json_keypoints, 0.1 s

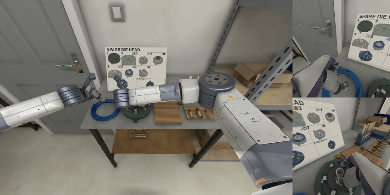R 599 58 922, 45 26 -86, 50 -86 0, 12, tips 15 29 124, 16 66 125, 7 45 63, -10 42 56, -22 41 51. L 599 254 950, 38 -43 -82, -75 -66 0, 27, tips 15 -18 124, 15 -76 125, 6 -44 74, -10 -40 66, -21 -39 59. Base. Head 0 43. Camera 133 0 1381, 73 0 -68, 0 -100 0
{"right": {"points": [545.0, 27.3, 1024.5, 590.6, 71.6, 921.5, 606.4, 44.3, 921.6], "thumb": [15.3, 28.8, 123.9], "index": [15.7, 66.2, 125.0], "middle": [6.5, 44.5, 63.3], "ring": [-10.4, 42.1, 56.1], "little": [-21.8, 41.4, 51.4]}, "left": {"points": [553.9, 305.9, 1048.8, 581.3, 238.8, 950.2, 616.6, 269.6, 950.3], "thumb": [15.2, -17.8, 124.3], "index": [15.5, -75.7, 124.9], "middle": [5.8, -43.7, 73.7], "ring": [-9.8, -40.0, 66.1], "little": [-21.4, -39.3, 59.2]}, "base": [0.0, 0.0, 0.000], "head": [-0.001, 0.752]}

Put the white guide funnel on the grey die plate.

{"right": {"points": [544.1, 27.2, 1023.4, 592.6, 66.8, 920.5, 602.7, 49.5, 920.5], "thumb": [16.3, 42.3, 120.0], "index": [17.0, 53.5, 121.7], "middle": [6.5, 44.6, 63.2], "ring": [-10.6, 42.3, 55.7], "little": [-21.0, 40.6, 52.3]}, "left": {"points": [553.9, 305.7, 1048.7, 581.2, 238.5, 950.2, 616.8, 269.5, 950.2], "thumb": [15.3, -17.9, 124.3], "index": [15.4, -75.4, 124.9], "middle": [5.8, -43.8, 73.8], "ring": [-9.8, -39.9, 65.6], "little": [-20.6, -38.6, 59.9]}, "head": [-0.003, 0.751]}
